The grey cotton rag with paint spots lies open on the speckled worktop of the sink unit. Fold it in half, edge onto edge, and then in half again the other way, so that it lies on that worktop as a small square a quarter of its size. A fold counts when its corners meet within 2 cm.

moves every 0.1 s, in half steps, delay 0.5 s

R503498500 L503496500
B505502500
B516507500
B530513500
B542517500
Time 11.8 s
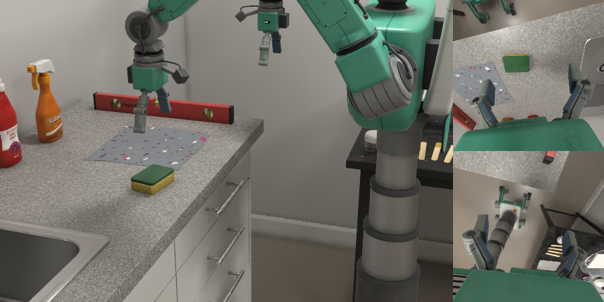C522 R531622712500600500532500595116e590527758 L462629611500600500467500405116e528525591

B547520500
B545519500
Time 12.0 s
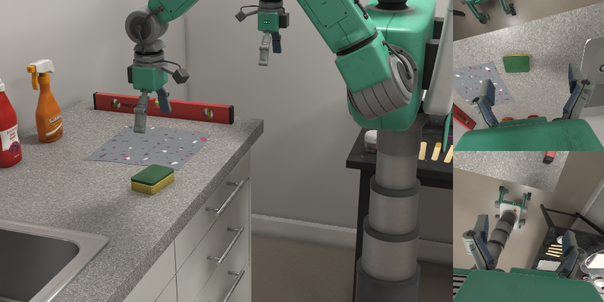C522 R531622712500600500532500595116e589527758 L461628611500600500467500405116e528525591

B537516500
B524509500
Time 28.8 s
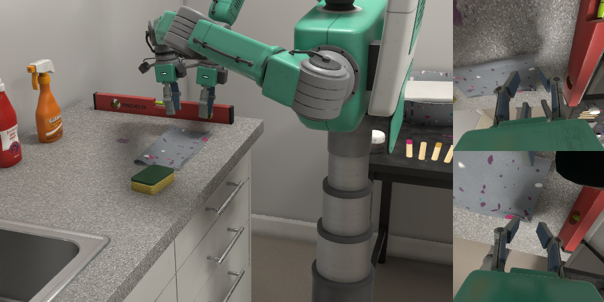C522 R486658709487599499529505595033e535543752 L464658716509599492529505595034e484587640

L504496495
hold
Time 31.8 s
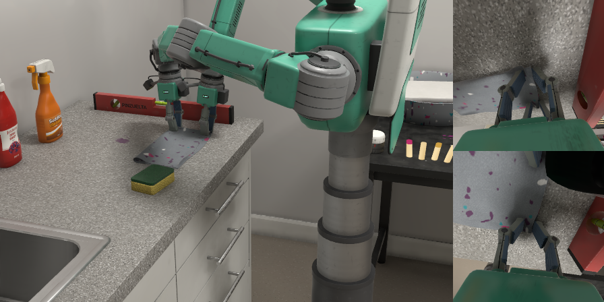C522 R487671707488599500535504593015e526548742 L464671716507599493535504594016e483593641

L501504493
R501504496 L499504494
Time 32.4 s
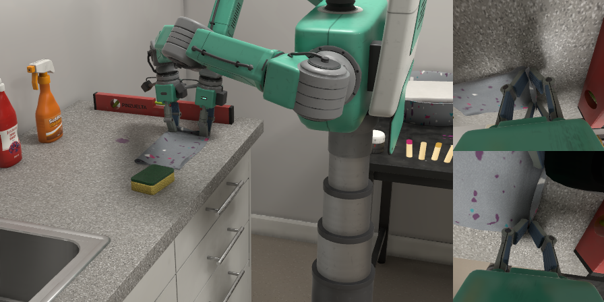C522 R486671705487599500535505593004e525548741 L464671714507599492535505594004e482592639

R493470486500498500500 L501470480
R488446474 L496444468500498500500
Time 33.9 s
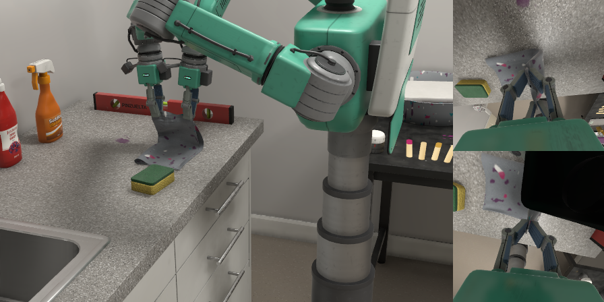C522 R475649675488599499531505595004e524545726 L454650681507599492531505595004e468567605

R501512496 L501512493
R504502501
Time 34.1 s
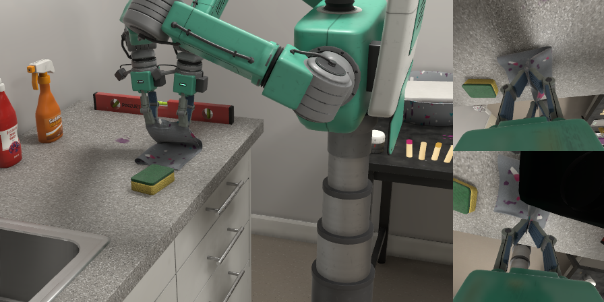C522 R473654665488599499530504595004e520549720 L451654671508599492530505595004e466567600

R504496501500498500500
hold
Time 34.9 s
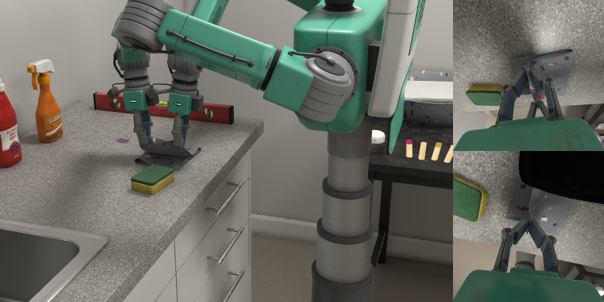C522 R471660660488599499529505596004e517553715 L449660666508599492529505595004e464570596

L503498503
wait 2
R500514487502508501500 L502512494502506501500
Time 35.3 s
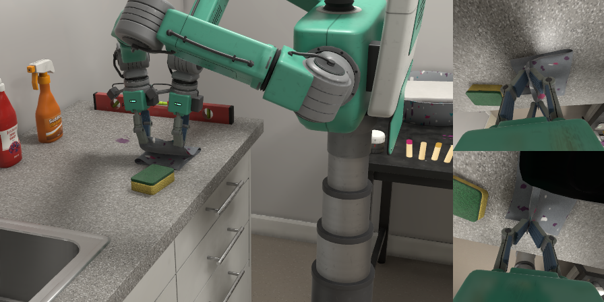C522 R471660660488599499529505596004e517553715 L449660666508599492529505595004e464570596

R499528473500514503500 L503524487502512501500e491522492
R499526476500514503500 L503524487500512500500e491524492
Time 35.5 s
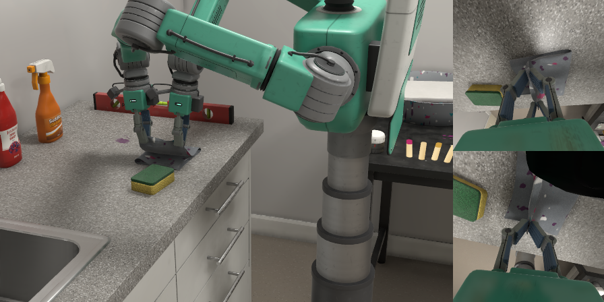C522 R472660660488599499529505596004e517553715 L449660667508599492529505595004e464570597

R499514489500510500510 L502514491500510500510
R501504498500506500509 L503504500500506500509
R503500503
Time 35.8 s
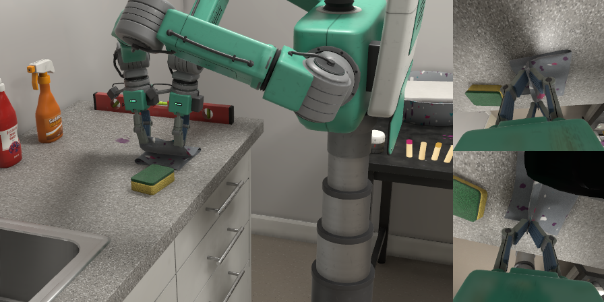C522 R471661659487599499531505595004e517553713 L449661666508599492531505595004e464570596

hold
hold
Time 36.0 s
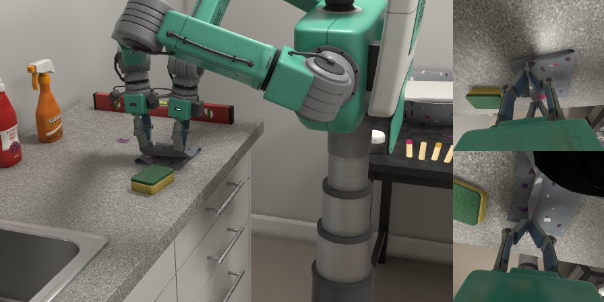C522 R471664657487599500535505594004e516555709 L449664665507599492535505594004e463572595

hold
R501496498500500500510 L501496498500500500511
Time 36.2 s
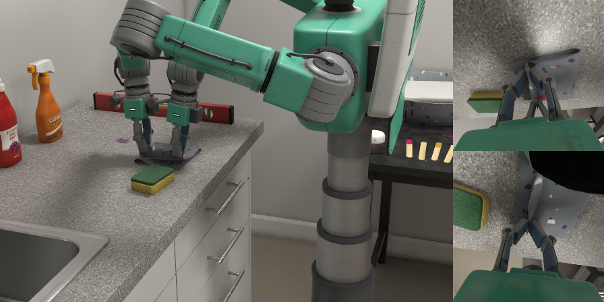C522 R471665656487599501539504592004e516556708 L449666664507599492538505592004e463573595

R501492493 L501492493
R497486487500500500517 L497486487500500503517
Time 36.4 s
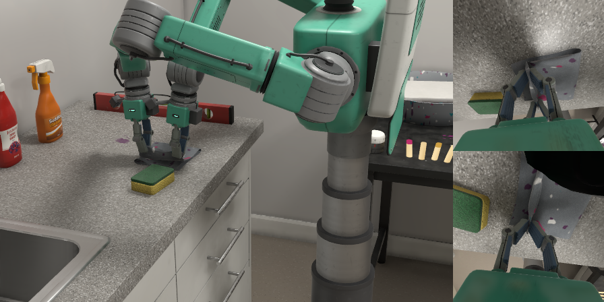C522 R471666656487599501539504592009e516556708 L449666664507599492538505592008e463573595

R496470486 L497470485
R499458489 L497458487500500500500
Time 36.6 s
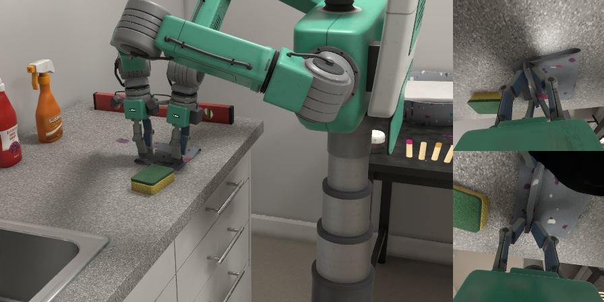C522 R471666656487599501539504592013e516556708 L449666664507599492538505592013e463573595

R499468494 L501468493
hold
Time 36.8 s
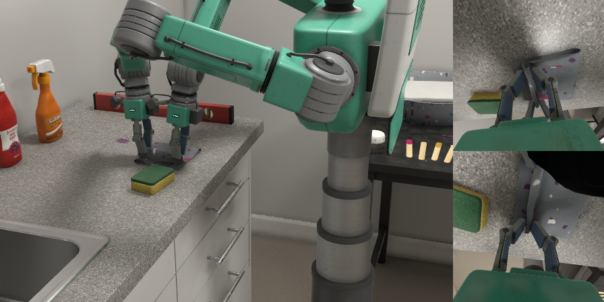C522 R471665656487599501539504592013e516556707 L449665664507599492538505592013e463573594

hold
hold
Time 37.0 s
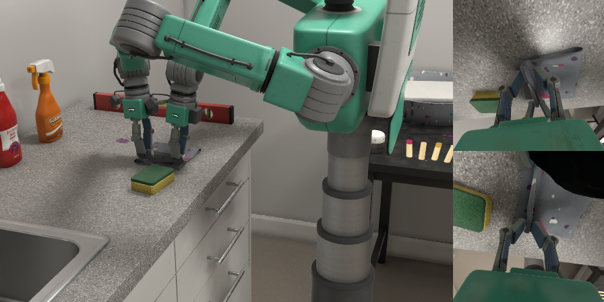C522 R470664654487599501539504592022e516555707 L448664662506599492538505592030e463571593

R504498501
hold
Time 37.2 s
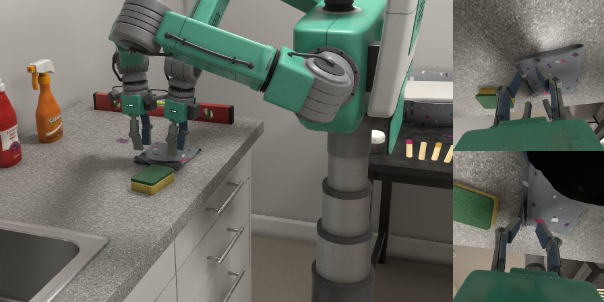C522 R469659653487599501539504592030e517553707 L448659661507599492538505592030e464569591

hold
hold
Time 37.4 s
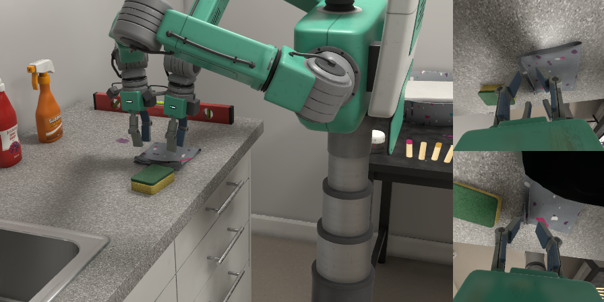C522 R469659653487599501539504592030e517554707 L448659661507599492538505592030e464569591

R515506520501500498483e496506515 L506504518503500500483
R526516537505500497500e498502519 L512512533507500498500
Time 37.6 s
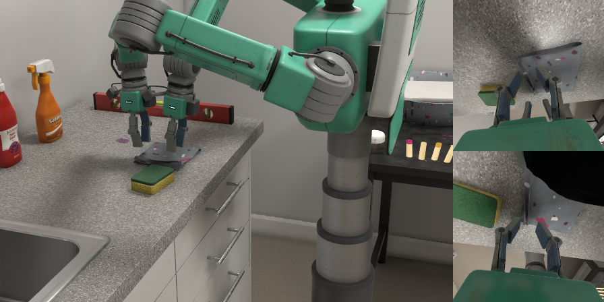C522 R469659653487599501539504592030e517554707 L448659661507599492538505592030e464569591

R525526542508500496500e495508506 L513520537509500495500
R520532532511500496500e491516495 L511524530512500495500
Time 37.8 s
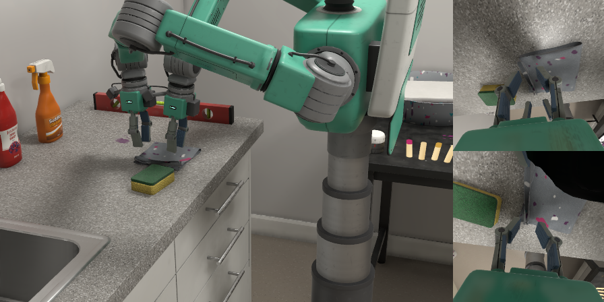C522 R470659653487599501539504592030e517554707 L448659661507599492538505592030e464569591

R513532516e485524496 L507526514
R504524498e484528500 L501522498
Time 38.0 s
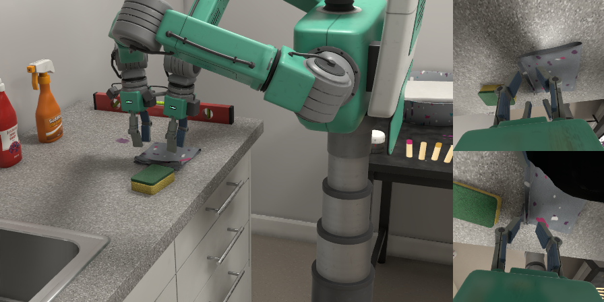C522 R470660654487599501539504592030e517554708 L448660662507600493538504592030e464569592

R499512489e485528503 L499512492
R497502485e486526501 L497502487
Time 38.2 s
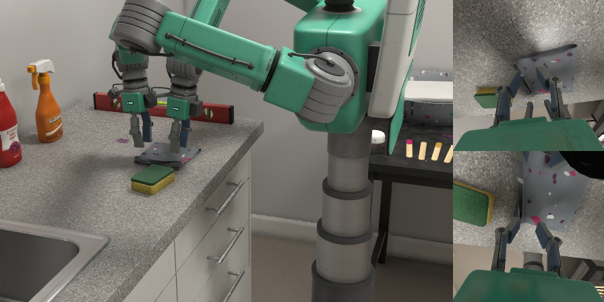C522 R473662657489599503539501592017e517553709 L449661665508600495538501592030e463572594

R494496482e487524503 L496498483
R495498481e487526503 L496498483
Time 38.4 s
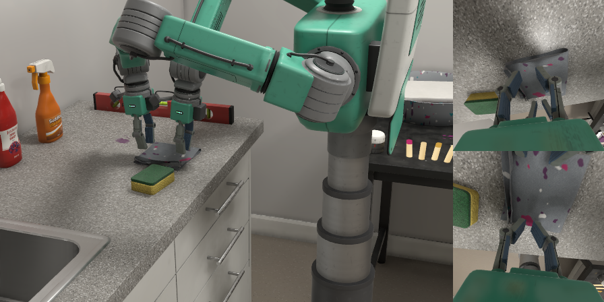C522 R474666661490599507539497592013e516555708 L450664668510599499538497592013e462574594

R494498482e489524501 L496498483
R496498483500500500500e490522500 L496498483
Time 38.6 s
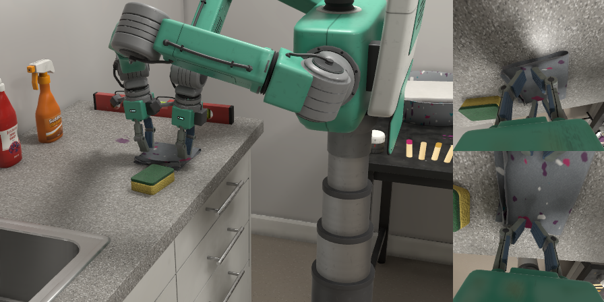C522 R474669659490599508539497592013e514558708 L449667667510599499538497592013e462575593

R496498483e489526501 L497502485
R496500483e489526501 L497506487
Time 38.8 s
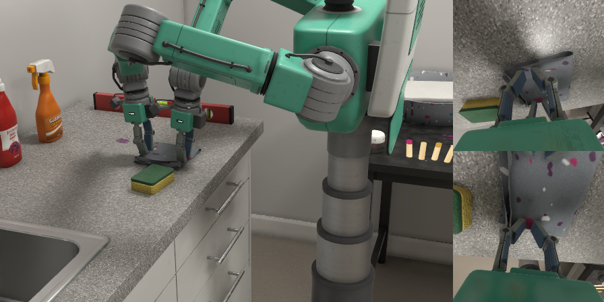C522 R473669657490599508539497592013e513560708 L449667665510599500538496592013e462575592

R498508490e487530503 L498514493
R500516497e489528504 L500520497
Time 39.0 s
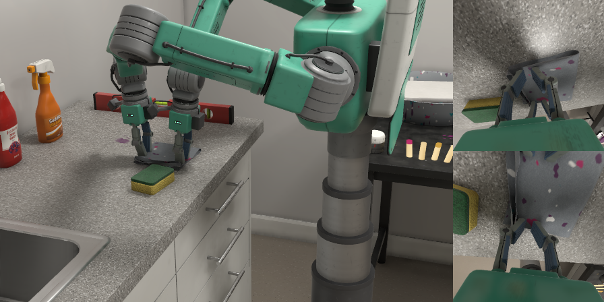C522 R472669655490599508539497592013e512562708 L448667663510599500538496592013e461575590

Re492520504 L503514500
R503506503 L503506500
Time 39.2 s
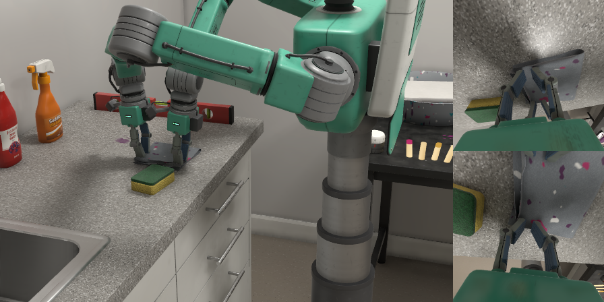C522 R472669654490599508539496592013e511564708 L447668662510599500538496592013e461575589

hold
hold
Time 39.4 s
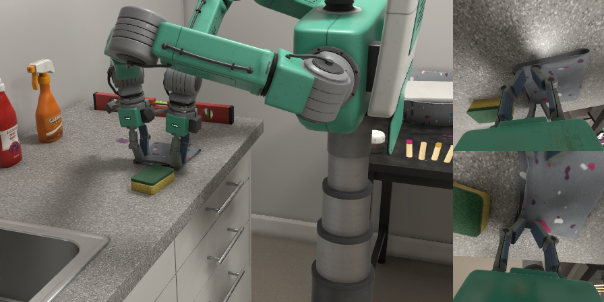C522 R471670652490599508539496592013e510567708 L447670661510599500538496592013e461576588

hold
hold
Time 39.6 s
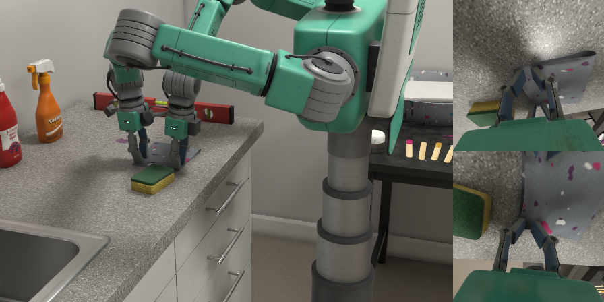C522 R471671651490599508539497592012e510568708 L447671660510599500538496592012e461577588

hold
hold
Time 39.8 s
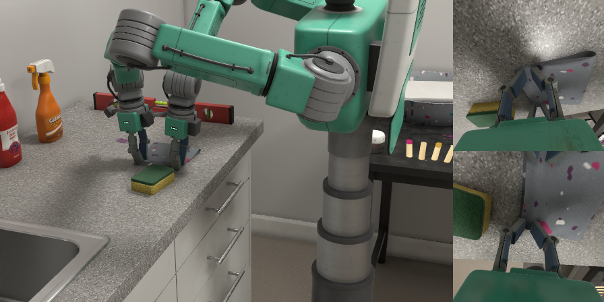C522 R471671651490599508539497592012e510568708 L447671660510600500538497592011e461577588

hold
R503504503 L503502500
R503492503 L504490501
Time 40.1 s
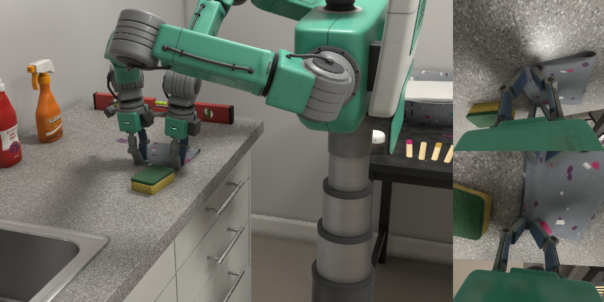C522 R471671651490599508539497592012e510568708 L447671660510600500538496592011e461577588

R502474501 L504472501
R503456500 L503454503
R504446501 L504444501
R506454502e505486512 L504454501e503490490
R503470503 L503470503e501498493
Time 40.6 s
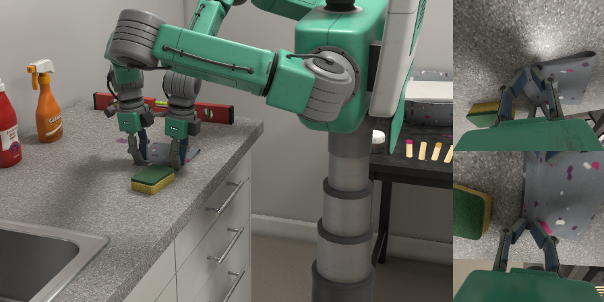C522 R471670652490599508539496592012e510568708 L447670660510599500538497592012e461576588

R502486501 L502486501
R502492501
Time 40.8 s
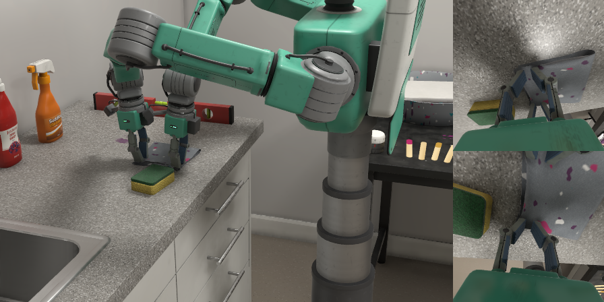C522 R470666651490599508539497592013e511565709 L446666660510599500538496592013e461574587

R504496501
hold
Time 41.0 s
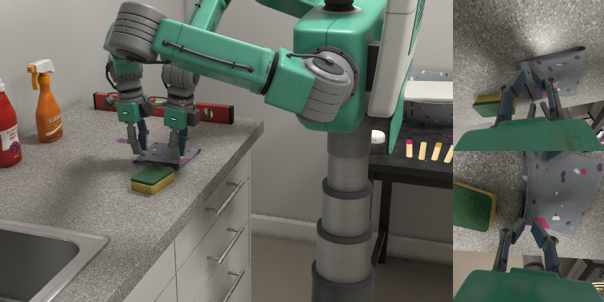C522 R471661651490599508539497592013e512562710 L447661660510600500538496592013e462571586

R505500504
R509508518
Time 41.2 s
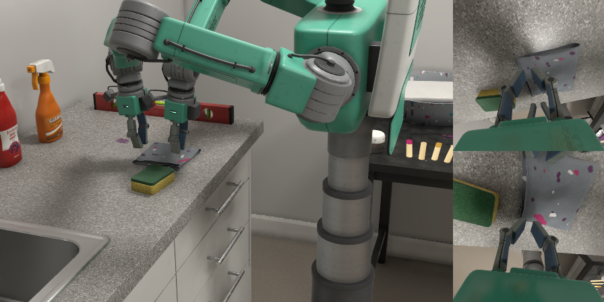C522 R471659652490599508539497592013e512562711 L447659660510599500538496592013e462571586

R514518530
R514526533
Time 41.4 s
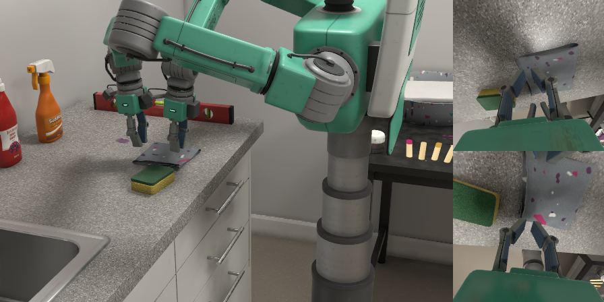C522 R471659652490599508539497592013e512562711 L447659660510599500538496592013e462571586

R514532527
R509532515
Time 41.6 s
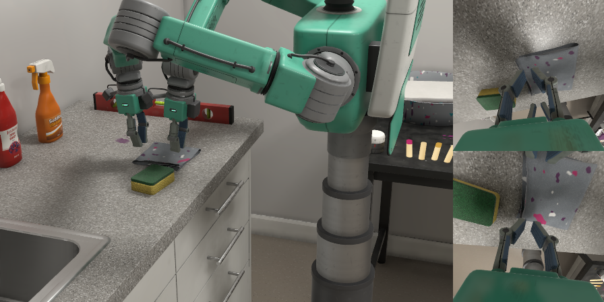C522 R471659652490599508539497592013e512562711 L447659660510599500538496592013e462571586

R503528503e488526495
R501516496e489524494
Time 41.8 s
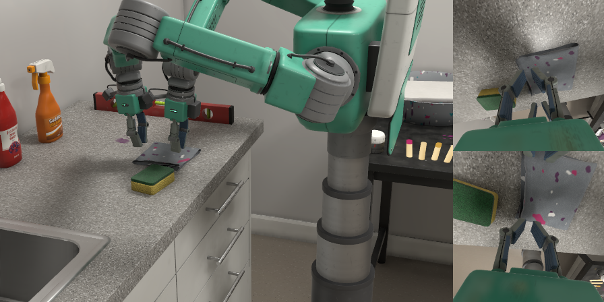C522 R472661655490599508539497592013e513561713 L447659660510599500538496592013e462571586

R499504492e492516494
R498498490
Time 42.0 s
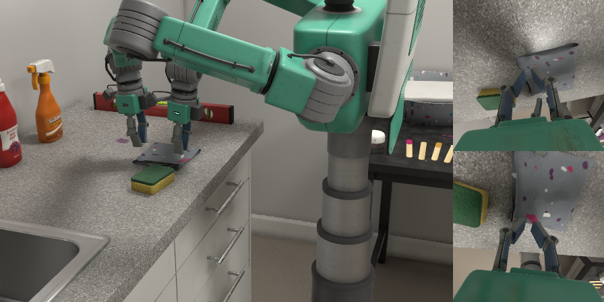C522 R473665658490599508539497592013e512562714 L447659660510599500538496592013e462571586

R497496487
R497496487
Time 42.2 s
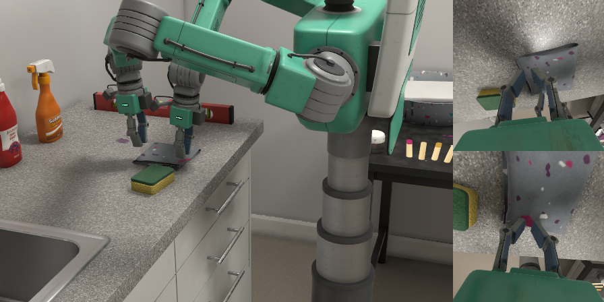C522 R473669658490599508539496592013e511564714 L447659660510599500538496592013e462571586

R496498486
R497498485
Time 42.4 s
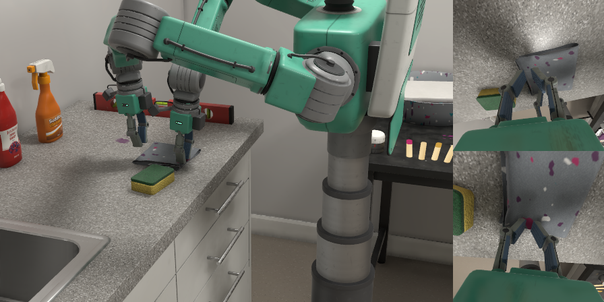C522 R473670657490599508539496592013e511565713 L447659660510599500538496592013e462571586

R497496485
R497496487
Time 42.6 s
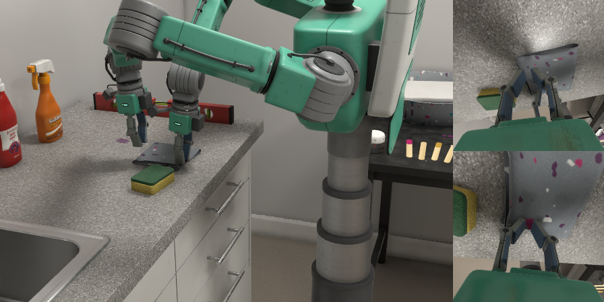C522 R473670656490599508539496592013e511566712 L447659660510599500538496592013e462571586

R498498490
R499500494
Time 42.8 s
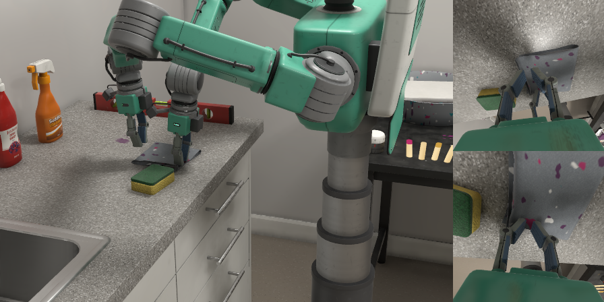C522 R472670654490599508539496592013e510566710 L447659660510599500538496592013e462571586

R501502498
R503506500e492520504
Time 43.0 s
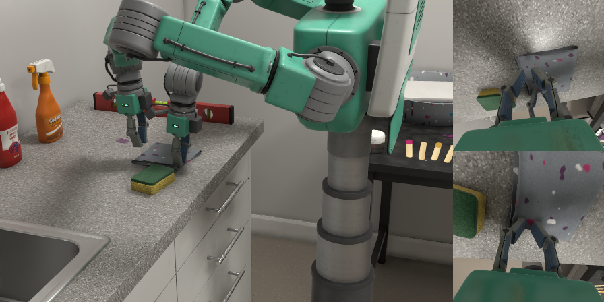C522 R471670653490599508539496592013e510567709 L447659660510599500538496592013e462571586

R503510500e491526508
Re492522504
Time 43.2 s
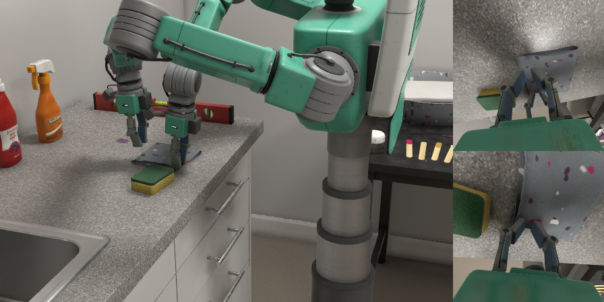C522 R471670651490599508539496592013e510567708 L447659660510599500538496592013e462571586

R503508503
hold
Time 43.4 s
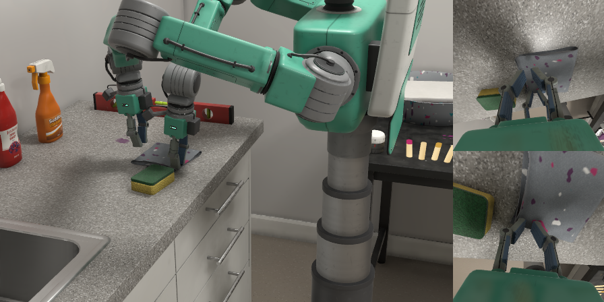C522 R470670651490599508539496592013e510568707 L447659660510599500538496592013e462571586

hold
hold
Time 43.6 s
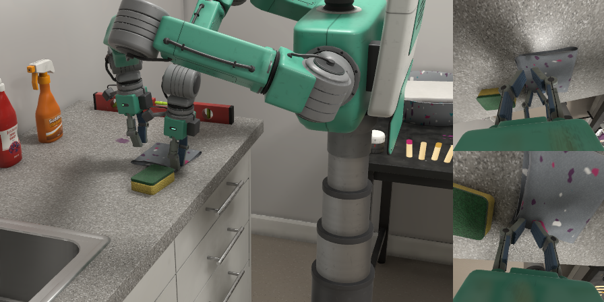C522 R470671650490599508539497592012e509569708 L447659660510599500538496592013e462571586

hold
hold
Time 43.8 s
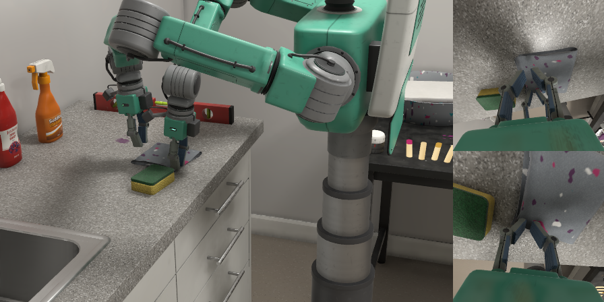C522 R470671650490599508539497592012e509570709 L447659660510599500538496592013e462571586

hold
hold
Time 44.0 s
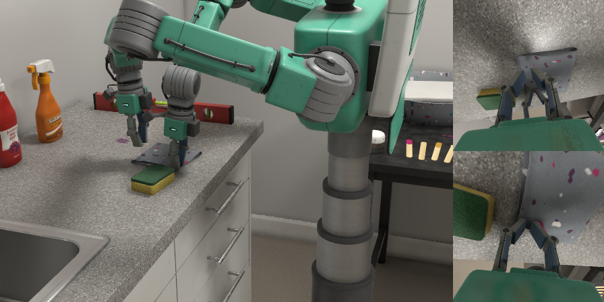C522 R470671650490599508539497592012e509570709 L447659660510599500538496592013e462571586

R503504503
R503492503e495512509
